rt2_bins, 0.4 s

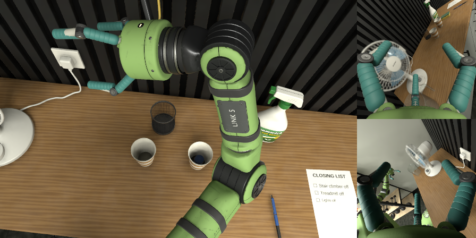R 415 -387 516, 77 56 -29, 56 -82 -10, 102. L 505 96 312, -16 -98 -7, -96 17 -22, 102. Camera 103 -309 849, 33 -32 -89, -63 -77 4

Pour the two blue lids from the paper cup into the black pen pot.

0 132 128 119 119 123 131 0 128 128 128 128 128 128 0
